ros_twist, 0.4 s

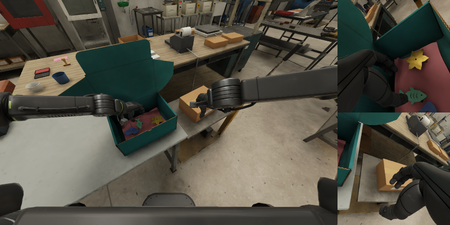R 449 -135 208, 0 0 -100, 100 0 0, 45, tips 13 10 104, 20 68 105, 5 68 105, -8 34 56, -18 33 50. L 487 160 119, 8 -3 -100, -81 58 -8, 45, tips 12 -10 105, 20 -68 105, 6 -68 105, -8 -34 56, -18 -33 50. Base. Head 0 50. Camera 131 1 576, 64 0 -77, 0 -100 0

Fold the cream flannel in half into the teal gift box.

right_twist: {linear: {x: 0.025, y: 0.019, z: -0.005}, angular: {x: 0.00, y: 0.01, z: 0.00}}
right_gripper: {position: 0.045}
right_thumb: {thumb_x: 0.000, thumb_y: 0.000, thumb_z: 0.000}
right_index: {index_x: 0.000, index_y: 0.000, index_z: 0.000}
right_middle: {middle_x: 0.000, middle_y: 0.000, middle_z: 0.000}
right_ring: {ring_x: 0.000, ring_y: 0.000, ring_z: 0.000}
right_little: {little_x: 0.000, little_y: 0.000, little_z: 0.000}
left_twist: {linear: {x: -0.007, y: -0.034, z: 0.082}, angular: {x: 0.02, y: 0.09, z: 0.39}}
left_gripper: {position: 0.045}
left_thumb: {thumb_x: 0.000, thumb_y: 0.000, thumb_z: 0.000}
left_index: {index_x: 0.000, index_y: 0.000, index_z: 0.000}
left_middle: {middle_x: 0.000, middle_y: 0.000, middle_z: 0.000}
left_ring: {ring_x: 0.000, ring_y: 0.000, ring_z: 0.000}
left_little: {little_x: 0.000, little_y: 0.000, little_z: 0.000}
cmd_vel: {linear: {x: 0.000, y: 0.000}, angular: {z: 0.000}}
head: {pan: 0.00, tilt: 0.00}
